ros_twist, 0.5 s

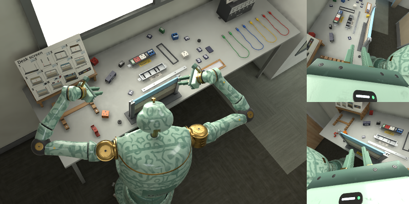R 436 -234 1139, 33 69 -64, 90 -44 -1, 23. L 436 239 1143, 34 -69 -64, -89 -45 1, 23. Base. Camera -424 211 2642, 44 -15 -88, -19 -98 8

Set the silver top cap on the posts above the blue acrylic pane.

right_twist: {linear: {x: 0.000, y: 0.000, z: 0.000}, angular: {x: 0.00, y: 0.00, z: 0.00}}
right_gripper: {position: 0.023}
left_twist: {linear: {x: 0.000, y: 0.000, z: 0.000}, angular: {x: 0.00, y: 0.00, z: 0.00}}
left_gripper: {position: 0.023}
cmd_vel: {linear: {x: 0.009, y: -0.164}, angular: {z: 0.248}}
